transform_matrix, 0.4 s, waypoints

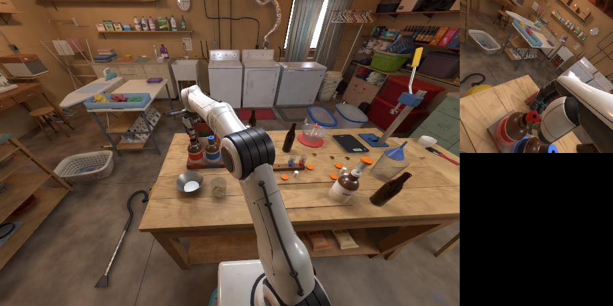R 779 337 243, 3 -2 -100, 92 39 2, 28, tips 21 42 176, 33 89 177, 9 92 178, -14 61 79, -31 60 72. Base. Camera 26 153 747, 75 -4 -66, -5 -100 0
matrix: -0.388 0.921 0.025 0.779 0.921 0.388 -0.021 0.337 -0.029 0.015 -0.999 0.243; gripper: 0.028; thumb: 0.021 0.042 0.176; index: 0.033 0.089 0.177; middle: 0.009 0.092 0.178; ring: -0.014 0.061 0.079; little: -0.031 0.060 0.072
base: 0.000 0.000 0.000

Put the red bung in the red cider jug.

matrix: -0.387 0.921 0.033 0.780 0.921 0.388 -0.031 0.338 -0.041 0.018 -0.999 0.228; gripper: 0.012; thumb: 0.024 0.069 0.168; index: 0.031 0.076 0.173; middle: 0.008 0.077 0.172; ring: -0.015 0.061 0.079
